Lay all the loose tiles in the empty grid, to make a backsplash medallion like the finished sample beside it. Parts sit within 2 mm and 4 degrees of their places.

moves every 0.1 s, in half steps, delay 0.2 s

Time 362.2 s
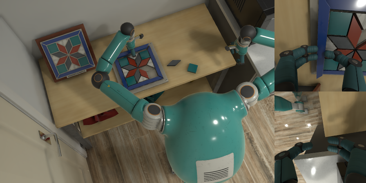C569 R607876437500600500478500598035t500473629i512525631m488525631e676834414 L464904465501600500535499406015t500518629i512487631m488487631e429858400

hold
L503512501501502502500
L503524501
L502526499
L500516500
L500506500
hold
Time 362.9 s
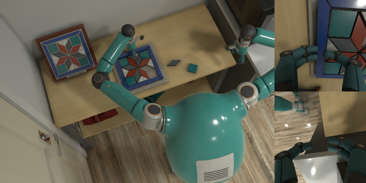C569 R607876437500600500478500598035t500473629i512525631m488525631e676834414 L465909465500600500534500406015t500518629i512487631m488487631e429860399

hold
L500500500
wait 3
L500500500t500498499i500502499m500502499
L502500499t500501500i500501500m500501500
L504490498t500502500i500498500m500498500
L510478497500498500500t500503500i500497500m500497500
L524472494500494500500t500509500i500489500m500489500
L545474487498490501500t500512500i500485500m500485500
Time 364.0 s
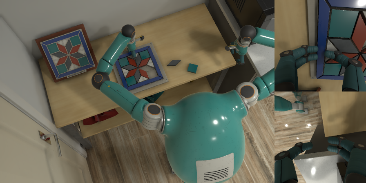C569 R607876437500600500478500598035t500473629i512525631m488525631e676834414 L465908464500600500534500406016t500519629i512486631m488487631e429859400

L572482477498484501500t500509500
L594490472500480500500
L608498468500476500500t500501500
L616500466500474500500
L618500465499474498500e547492545
